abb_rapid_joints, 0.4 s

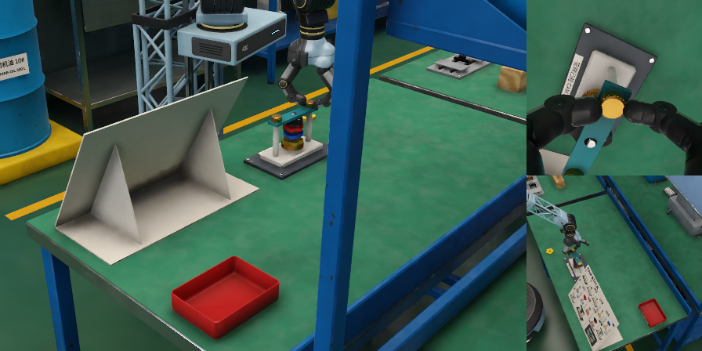R joints 55 26 21 113 -11 42 -34, 532 -359 977, 3 1 -100, 99 11 3, 19, tips 0 -23 157, 30 103 173, 0 18 159, -30 105 171. Torso joints 485. Base. Camera 1174 -1846 1640, -41 78 -47, 88 47 2
MoveAbsJ [54.9,25.5,20.9,113.1,-11.1,42.4,-34.1], vmax, fine, tool0;
g_MoveTo 18.5;
Set_thumb [0.0,-23.5,157.5];
Set_index [30.3,103.5,172.5];
Set_middle [0.0,18.3,159.5];
Set_ring [-30.3,105.1,171.4];
Set_torso [485.1];
Set_base [0.0,0.0,0.0];

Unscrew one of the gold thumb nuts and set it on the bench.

MoveAbsJ [63.7,28.2,32.0,112.2,-17.7,44.8,-73.2], vmax, fine, tool0;
g_MoveTo 3.6;
Set_thumb [0.0,-15.2,154.3];
Set_index [30.3,99.8,174.7];
Set_middle [0.0,5.2,153.4];
Set_ring [-30.3,95.2,175.8];
